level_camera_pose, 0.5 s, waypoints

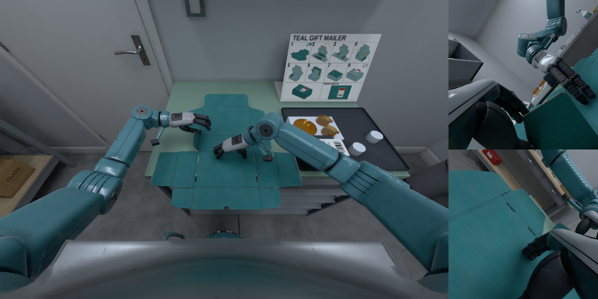R 28 526 320, -2 99 12, -100 -2 3, 96, tips 15 -9 123, 21 102 125, 4 102 125. L -87 471 416, 62 77 17, -78 63 -1, 36, tips 10 -21 124, 21 -72 125, 4 -73 125. Base. Head 0 56. Camera 541, 0 83 56, 100 0 0
R507631330498599512400498503096t500500500i500500500m500500500 L478618354562577517422563499036t500500500i500500500m500500500 B500500500 E500500

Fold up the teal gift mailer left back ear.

R507636330500599511400500504093t502505501m498504500 L477610338579552534440578520037t509500501i500500501 E501499
